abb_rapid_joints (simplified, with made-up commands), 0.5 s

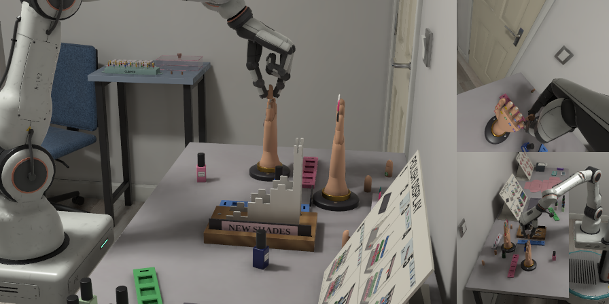R joints -49 11 87 -38 59 22, 521 455 242, 1 0 -100, 94 34 1, 2, tips 22 50 176, 23 82 178, 10 64 89, -14 61 80, -31 59 72. Torso joints 389. Base. Camera 696 -1104 627, -17 93 -33, 98 18 -1
MoveAbsJ [-48.7,10.6,87.2,-38.2,59.2,22.4], v10, fine, tool0;
g_MoveTo 2.1;
Set_thumb [22.0,49.6,176.4];
Set_index [22.5,82.0,178.4];
Set_middle [9.6,63.9,89.1];
Set_ring [-14.1,61.0,79.7];
Set_little [-31.2,59.3,72.1];
Set_torso [389.1];
Set_base [0.0,0.0,0.0];

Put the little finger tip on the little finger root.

MoveAbsJ [-48.0,8.9,92.7,-36.9,51.9,27.8], v50, fine, tool0;
g_MoveTo 0.4;
Set_thumb [23.1,59.9,173.5];
Set_index [24.5,71.9,175.1];
Set_middle [9.5,63.9,88.8];
Set_ring [-14.6,60.8,79.6];
Set_little [-30.7,59.3,72.0];
Set_base [0.0,0.1,0.0];
